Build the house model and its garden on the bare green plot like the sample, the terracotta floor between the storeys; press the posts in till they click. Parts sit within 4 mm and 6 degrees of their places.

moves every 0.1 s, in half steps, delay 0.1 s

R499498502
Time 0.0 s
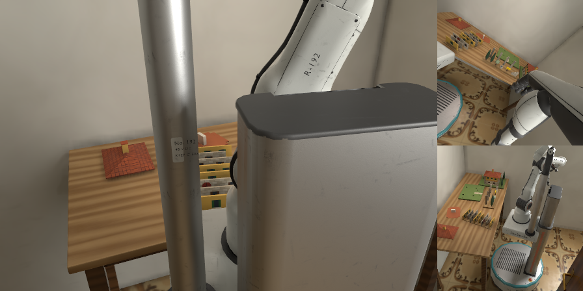C526 R632578385499600500484500599136t521485675i530648677m506649678r482650673l460647646e545492377

Ri499500500m500498500
Ri497500500m500473498r500485502l500497502
Ri494500500m501437479r501441491l502469509
Ri493500499m502423446r502416458l509424494
Rm503445439r503430424l510414454
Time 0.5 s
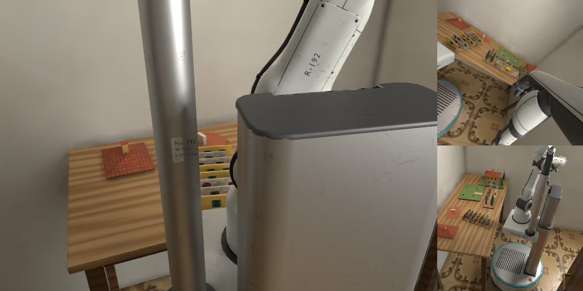C526 R632578385499600500484500599127t521485675i527648677m506617674r482626674l461638650e545492377

Rm502477457r502469435l506445436
Rm501495484r501494470l501486452
Rm500499491r501500497l499501478
R496500502i499501500m500500493r501500496l501502491
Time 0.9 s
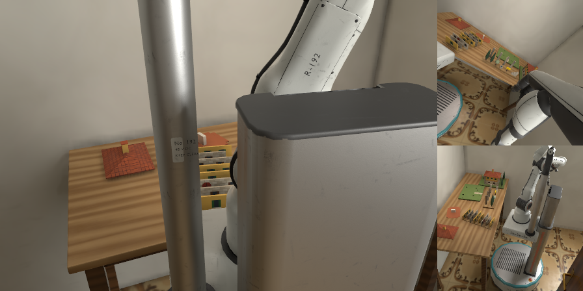C526 R632578385499600500484500599097t521484675i522643678m509562612r485557598l469554594e545492377

R491502513t500506501i500496500
R481504531t500511501i500490500
R468506557t500513501i500488500
R456508578t500513500i500489500
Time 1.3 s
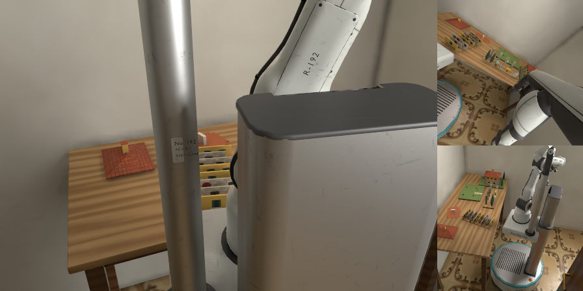C526 R630579388499600500484500599088t522490676i522638678m509562605r486557594l470556585e543491378

R449510591t500513500i500488500
R448510593t500513500i500488500
R447512594t500513500i500489500
R447512594t500512500i500488500
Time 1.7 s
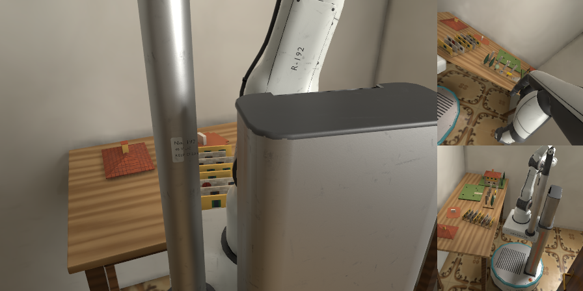C526 R620581406499600499484501599063t522507677i522622678m509562605r486557594l470556585e532488383

R447512594t500511500i500488500
R448514593t500510500i500488500
R448516596t500510500i500488500
R450514594t500509500i500489500
